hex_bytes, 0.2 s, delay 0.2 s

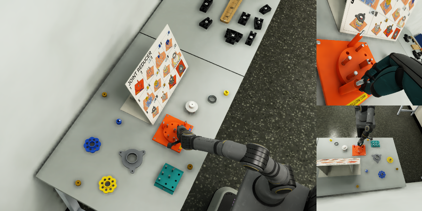R 172 1555 735, 0 100 0, -5 0 100, 2, tips 13 32 105, 18 47 105, 3 46 105. Base. Camera 1598, 4 86 51, 100 -4 0

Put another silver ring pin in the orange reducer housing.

800800800800800800E577FF7DB8028018198007FF810802800800800
